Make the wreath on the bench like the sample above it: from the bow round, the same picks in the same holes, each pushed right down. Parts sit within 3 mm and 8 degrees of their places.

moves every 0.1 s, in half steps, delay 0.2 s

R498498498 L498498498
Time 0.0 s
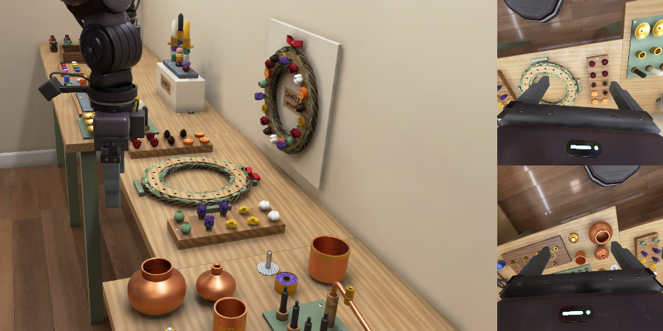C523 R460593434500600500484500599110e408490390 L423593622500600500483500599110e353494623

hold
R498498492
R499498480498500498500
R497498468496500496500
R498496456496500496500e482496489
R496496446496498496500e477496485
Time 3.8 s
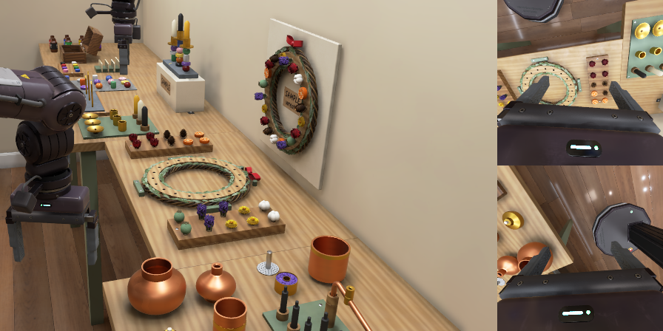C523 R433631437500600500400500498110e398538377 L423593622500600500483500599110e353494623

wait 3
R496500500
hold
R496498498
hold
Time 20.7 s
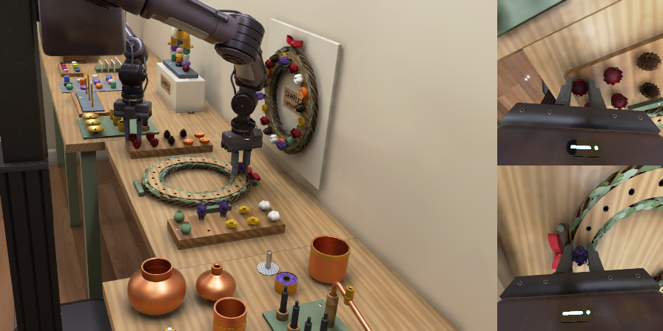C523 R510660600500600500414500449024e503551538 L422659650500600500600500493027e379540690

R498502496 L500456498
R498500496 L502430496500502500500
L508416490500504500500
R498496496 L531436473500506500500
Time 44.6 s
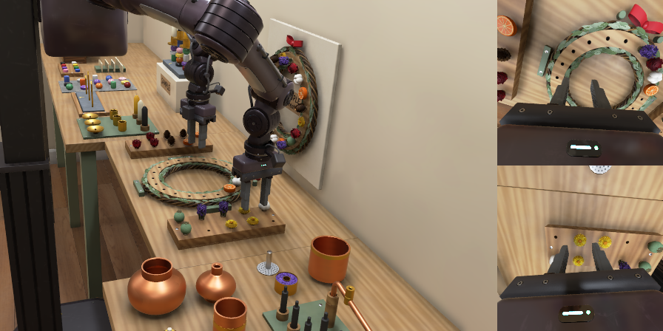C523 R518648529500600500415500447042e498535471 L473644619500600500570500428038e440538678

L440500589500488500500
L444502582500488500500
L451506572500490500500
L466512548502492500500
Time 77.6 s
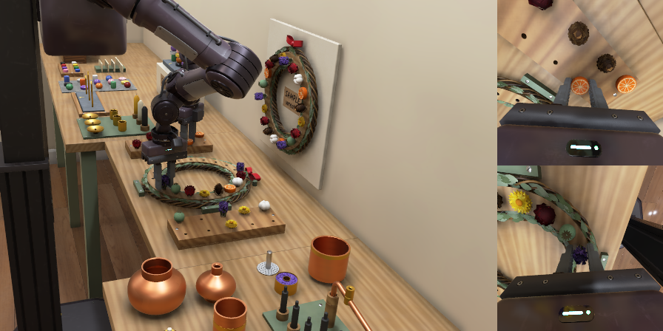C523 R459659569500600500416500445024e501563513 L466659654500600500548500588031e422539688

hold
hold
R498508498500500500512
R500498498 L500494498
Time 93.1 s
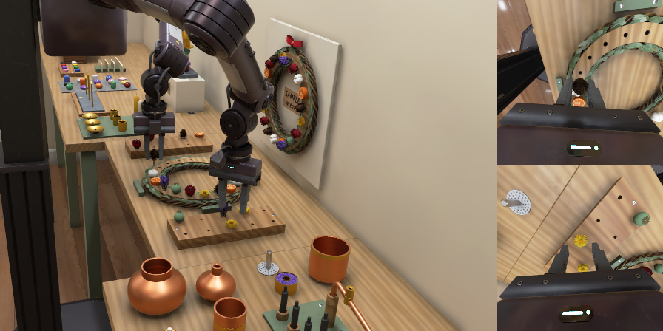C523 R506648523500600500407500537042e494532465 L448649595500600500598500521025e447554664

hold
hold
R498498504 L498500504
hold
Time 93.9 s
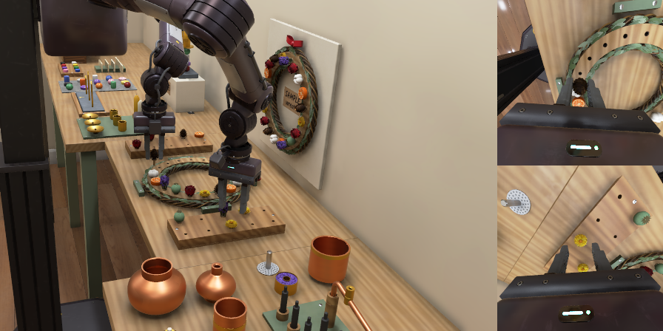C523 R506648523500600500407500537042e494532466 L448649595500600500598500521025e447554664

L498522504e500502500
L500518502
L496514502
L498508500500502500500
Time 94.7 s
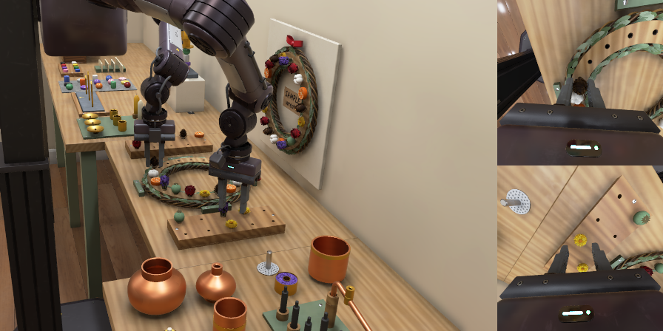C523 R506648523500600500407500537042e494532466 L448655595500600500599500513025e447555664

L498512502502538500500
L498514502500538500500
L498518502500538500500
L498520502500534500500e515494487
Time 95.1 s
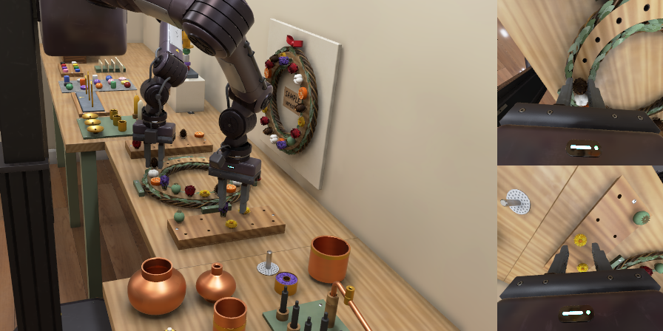C523 R506648523500600500407500537042e494532466 L448656595500600500599500484025e449553662

L496520502500522500500
L496518502
L498516502
L498518502
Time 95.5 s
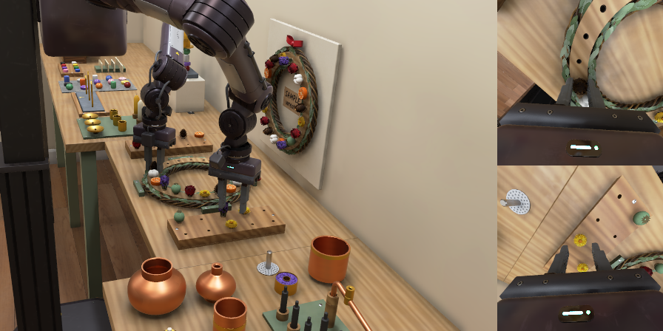C523 R506648523500600500407500537042e494532466 L448659595500600500593500464025e451553661

hold
hold
hold
L498508502500500500513
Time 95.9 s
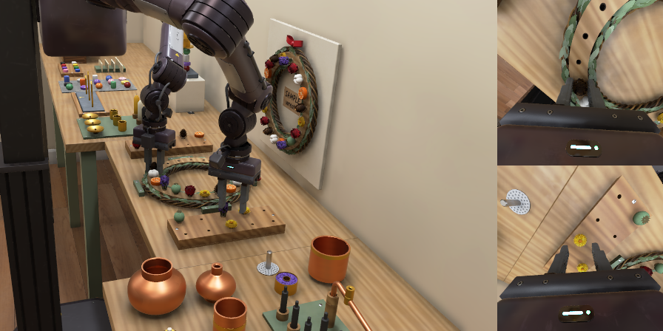C523 R506648523500600500407500537042e494532466 L448660595500600500593500464025e451553661

L498502502
hold
L498500502
hold
hold
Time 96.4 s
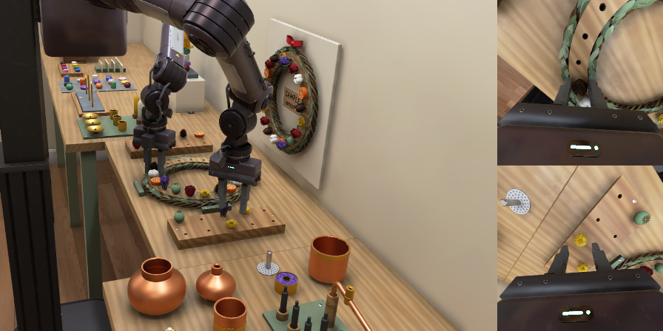C523 R506648523500600500407500537042e494532466 L448660595500600500593500464038e451553661

hold
L496494502
L498478502
L498456502
L496428506
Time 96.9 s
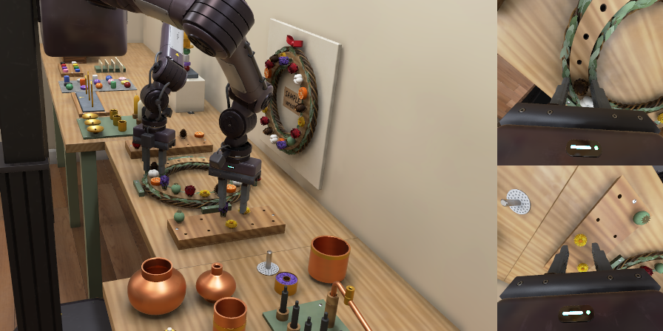C523 R506648523500600500407500537042e494532466 L448658595500600500593500464038e451552661

L489412516
L476432545e480448547
L460462576
L454484594
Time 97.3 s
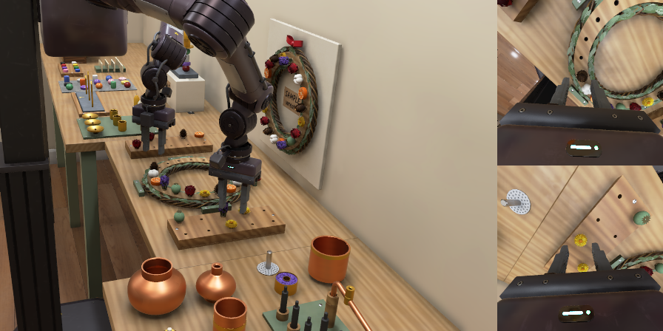C523 R506648523500600500407500537042e494532466 L446642600500600500593500464038e449543668

L449496598e386474589
L449504598e360480582
L450510596e351476565
L456518584e352486543
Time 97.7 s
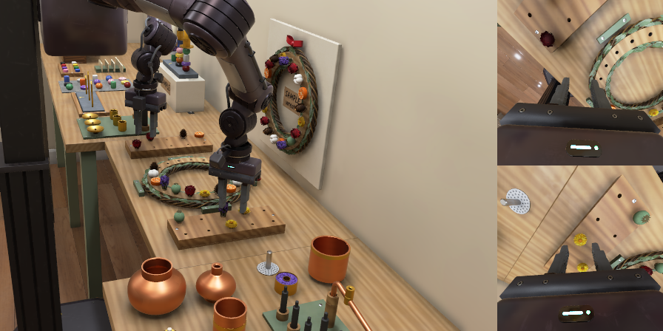C523 R506647524500600500407500537042e494532466 L436640622500600500593500464038e424536688

L465524570e365500522
L476528547502502500500e416508508
L487528521e466514498
L498516508
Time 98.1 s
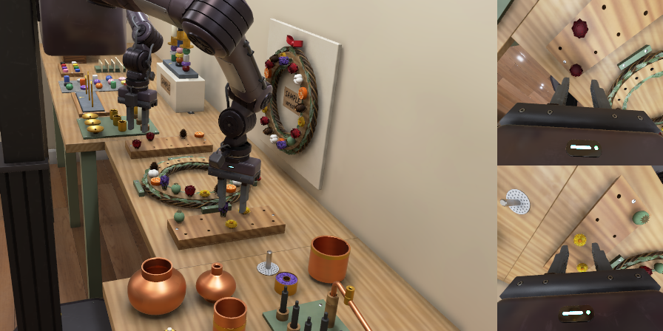C523 R505647523500600500407501537042e494532466 L428645637500600500593500463038e397535693

hold
hold
L496500498
L496504498
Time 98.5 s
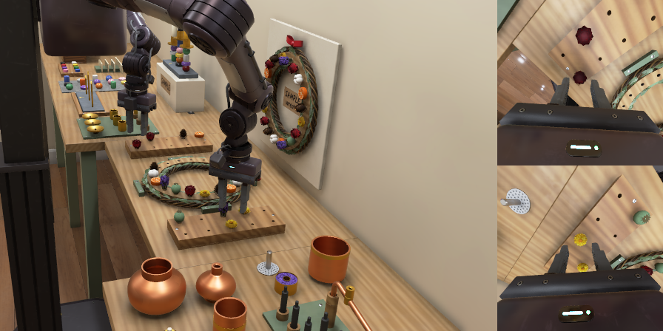C523 R506648523500600500407500537042e494532466 L428647638500600500593500463038e395536693

L496518498
L498534500
L498540500
L498538500
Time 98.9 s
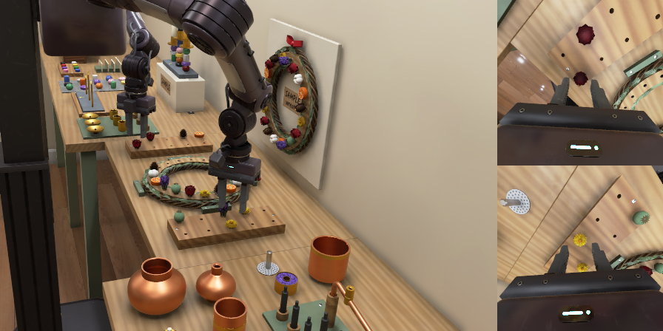C523 R505647523500600500407500537042e494532466 L427652638500600500593500463038e397538693

L498526498
L498514498500500498462
L500508500
L498504500500500500500
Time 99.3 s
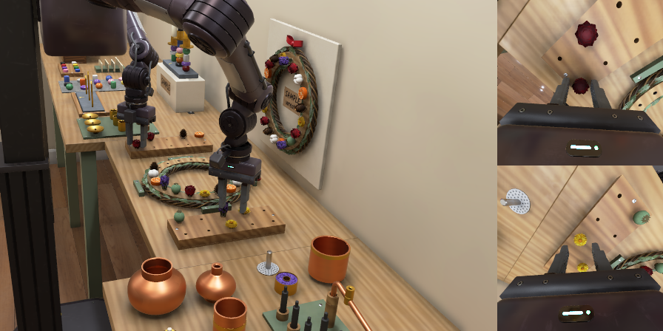C523 R506648523500600500407500537042e494532466 L427658637500600500593500463038e399541692

hold
L498500500
hold
hold
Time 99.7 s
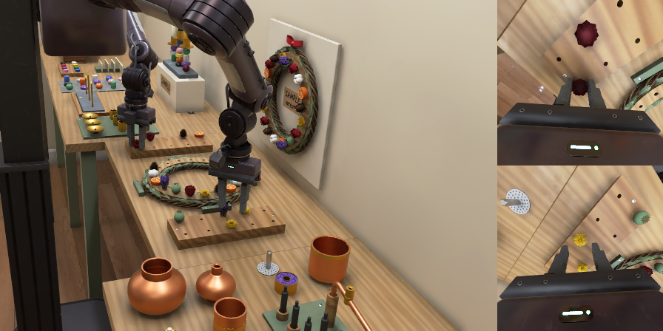C523 R506648523500600500407500537042e494532466 L427659638500600500593500463026e400541692

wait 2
L498480500
L498458500
L500432498500496500500
L507414488500492500500
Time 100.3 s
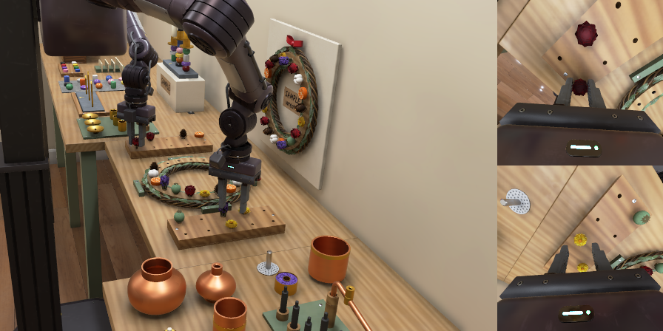C523 R506648523500600500407500537042e494532466 L427654638500600500593500463026e397539693

L524436461500488500500e550494498
L545468432500486500500e615524485
L558488417500488502500
L560498411500486502500
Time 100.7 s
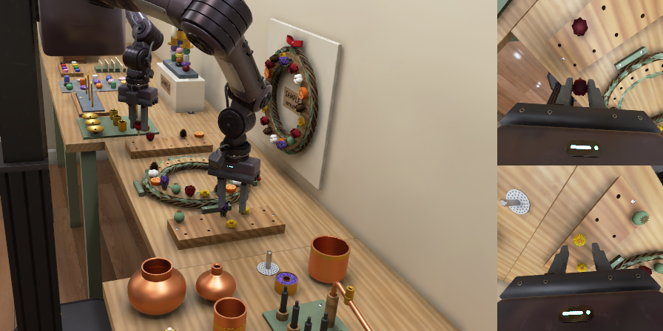C523 R505647523501600500407501537042e494532466 L433641629501600500596499471026e406538692

L558500411500486500500
L552502414500486500500
L539524436500486498500
L524546459500486498500
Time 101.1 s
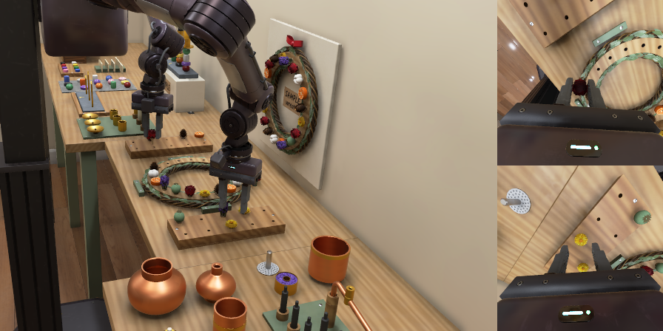C523 R506648523500600500407500537042e494532466 L446641610499600500598500481026e434548679

L511546482500488500500
L502534496498490500500
L498518502e498502500
hold
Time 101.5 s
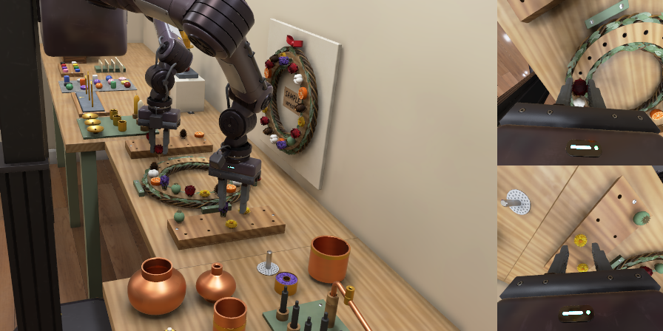C523 R506648523500600500407500537042e494532466 L450650604499600500600501490026e437555673

hold
hold
R498518500 L498510502
R496536500 L498522502
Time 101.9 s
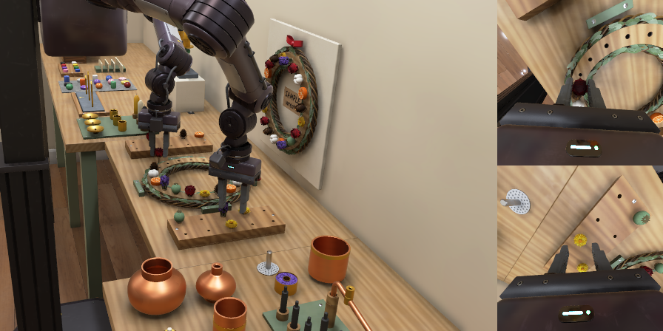C523 R506648523500600500407500537042e494532466 L450651604500600500600500491026e438554673

R496542502 L498518502
R498538502e515514523 L500510502500502498500
R498526500 L498506500500516500500
R498514500500500500460 L496506500500532500500
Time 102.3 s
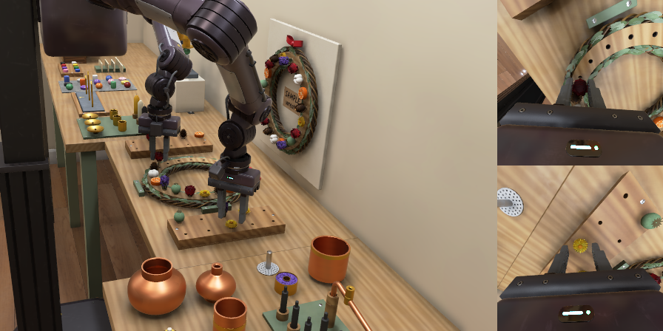C523 R505656523500600500407500537042e496536469 L450654605500600500599500490026e437556673

R496508500500500500460 L498506500500538500500
R498504502500500500460 L496508502500538500500
L496514502500538500500
R498498500500500500466 L496518500500536500500
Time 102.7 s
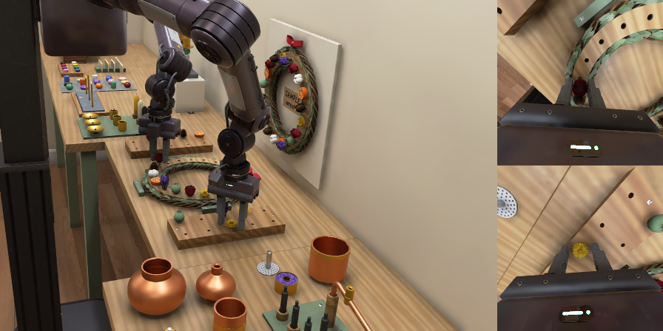C523 R505659523500600500407500537034e497537471 L450655605500600500593500464026e439554672

L496518500500536500500
L496520500500536500500e512496493
L496520500498522500500e508498492
L496520502
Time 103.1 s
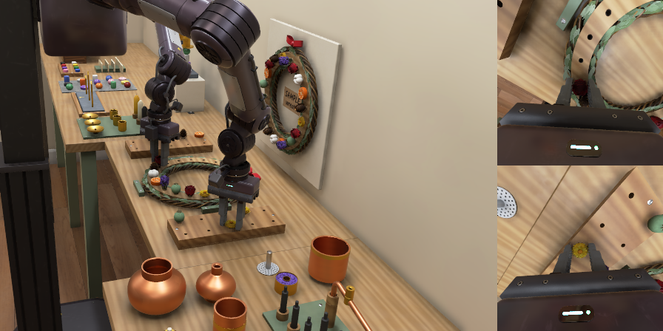C523 R505659523500600500407500537030e497537471 L450658605500600500580500439026e441553671

L496518502
L496516502500500500500
L496516502
hold
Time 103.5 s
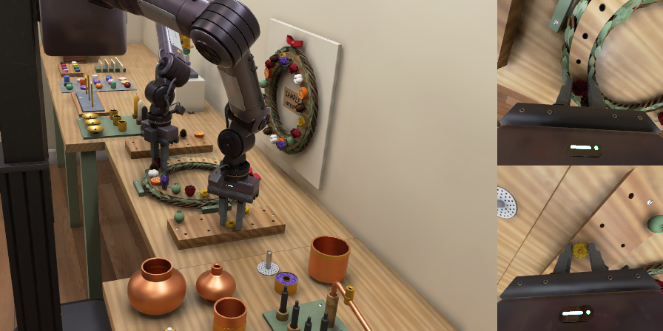C523 R505659523500600500407500537030e497537471 L450660605500600500578499437026e441553670

hold
R500498502
R500494502 L496510502500500500513
R498476502 L496506502
R498454502 L496502502
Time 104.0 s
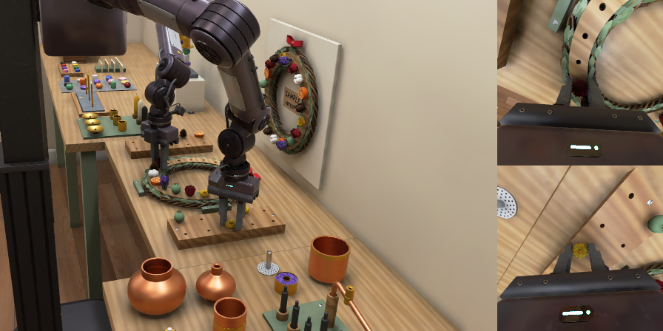C523 R505659523500600500407500537030e497536471 L450660605500600500577500437026e442554670

R496426506
R489410514
R472430543 L496498502
R457460574500502500500e538498546
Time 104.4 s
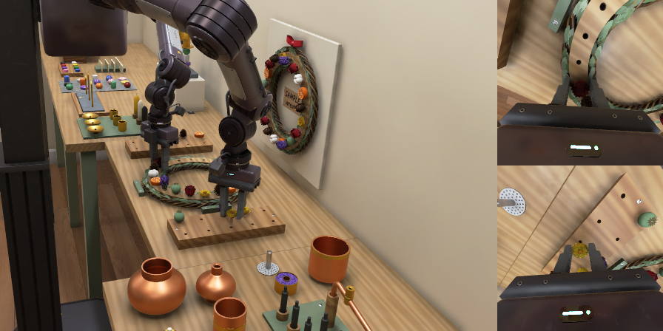C523 R505647524500600500407500537030e493531465 L450660605500600500577500437039e441554670

R448484592e555508575 L500498502
R446496594 L500496502
R444500596 L500480500
R444500594 L498460502500498500500
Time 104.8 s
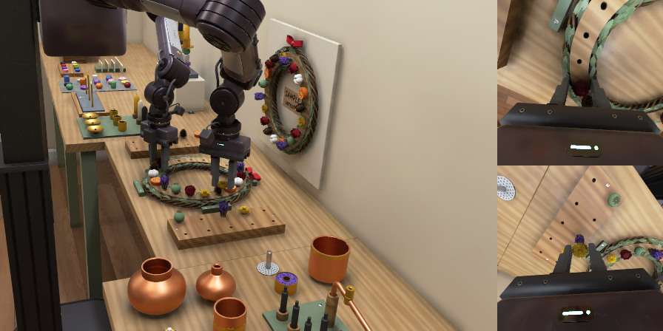C523 R496639540500600500407500538030e503533479 L450660605500600500577500437039e441554670

R444498594 L501438514500488500500
R444498594e523522615 L509424532500478500505
R444498596500502500500 L519442561500472500500
R446498596 L528470583500468500500
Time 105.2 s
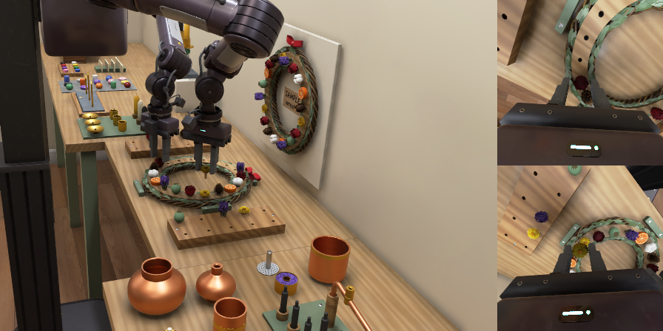C523 R484639561500600500407500538030e510539503 L451649607500600500581499442039e439547676

R446500594 L530488593500466502500
R446500594e485506615 L532496598500466500500
R444498592e479492617 L534500596502466500500
R446498592e467500609 L534500596502464500500
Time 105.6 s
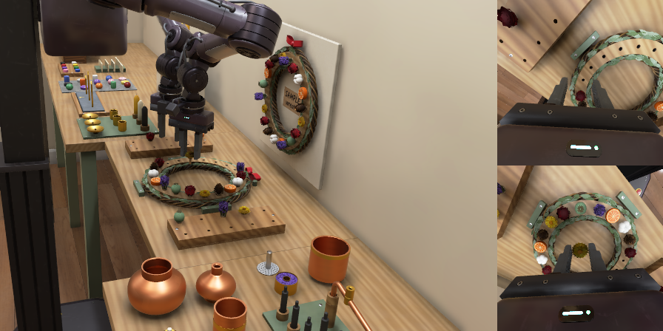C523 R472639583500600500408500539030e508544529 L457643626500600499593500463044e426539686

R446498592500502500500e457510598 L532500594500464500500
R448502588e452514586 L532498594500466500500
R459524568e455520564 L534498594500466500500
R472544547e460526544 L532500592502466500500
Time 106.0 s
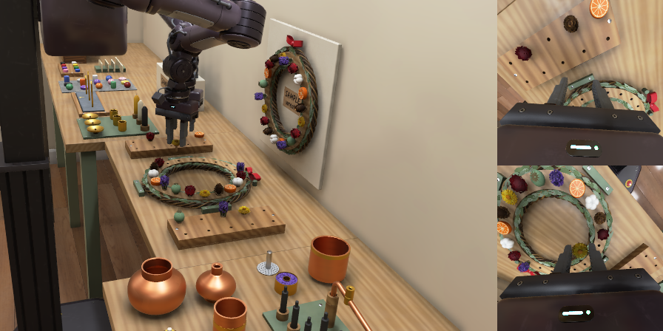C523 R460639604500600499408500540030e499545552 L465643648500600499600500490044e417535690

R487544521 L528506581502466500500
R496534504e486526499 L525510565500466498500
R498520496502500500500e494520494 L516516543500472500500
L507520520502480500500
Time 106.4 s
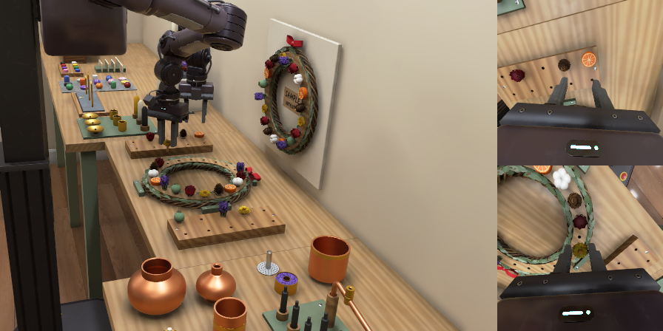C523 R455648614500600499408500540030e493551557 L472644668500600499599500517044e414535691

L502512506502488498500
hold
hold
hold
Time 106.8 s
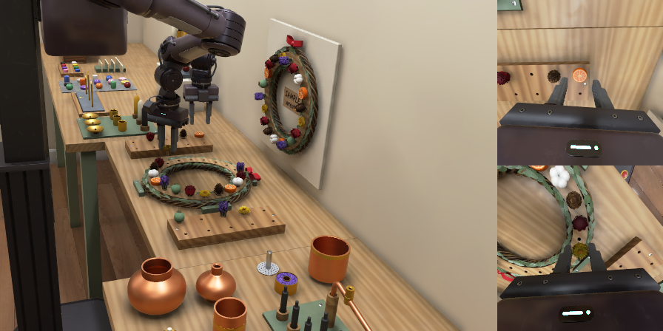C523 R455649613500600500408500540030e493552557 L474648672500600500595500530044e415536691

hold
hold
R500498496 L500498496
R500498494 L500498494
R500500494
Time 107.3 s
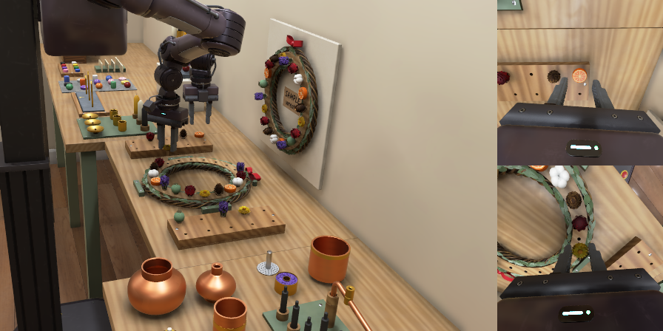C523 R455649613500600500408500540030e493552557 L474648672501600500595500530044e415536691

R500500496
hold
hold
R498510496
R500520496
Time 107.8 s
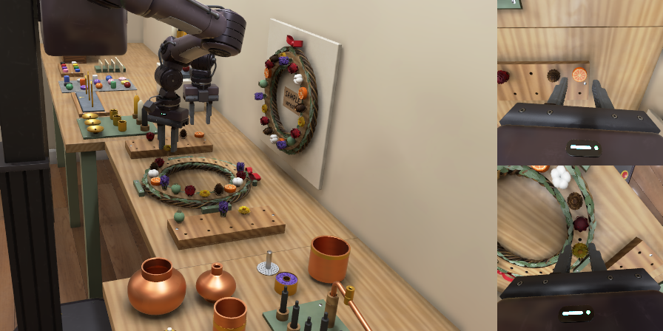C523 R455649613500600500408500540030e493552557 L474648672501600500595500530044e415536691

R500520496
R498518498
R498514498
R498508498500504500500
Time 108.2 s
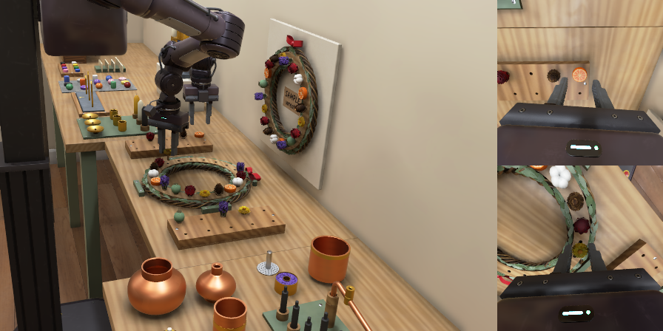C523 R456653612500600500408500540030e492554556 L474648672500600500595500530044e415536691

R498506498500518500500
R498504498500530500500
R500504496500536500500
R500506496502538500500
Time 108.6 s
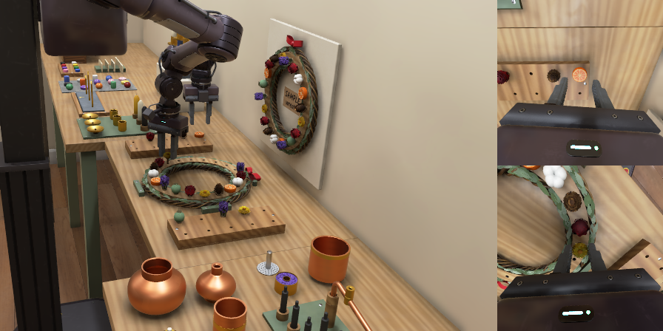C523 R455656613500600500412500548030e491556556 L474648672501600500595500530044e415536691

R500512496500538500500
R498516498500538500500
R498520498500538500500e490516498
R500522496500536500500
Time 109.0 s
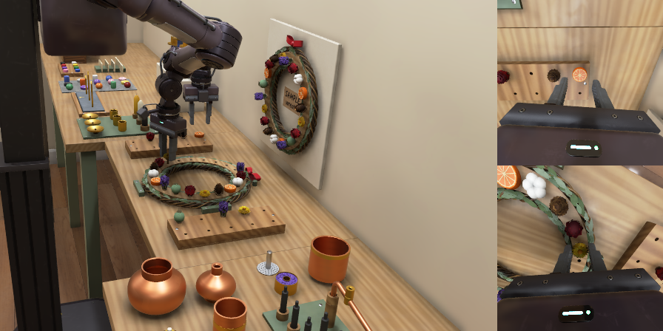C523 R455657613500600500430500571030e490560554 L474648672501600500595499530044e415536691

R500524496500522500500
R500522496e488522493
R498520496e488522493
R498518496e490516496
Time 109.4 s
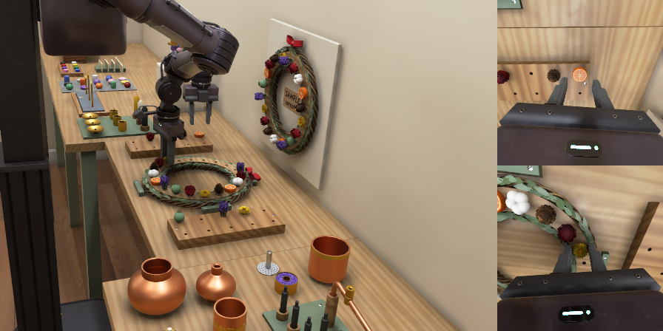C523 R455659613500600500446500584030e488563553 L474648672501600500595500530044e415536691

R500516496e492512498
hold
hold
hold
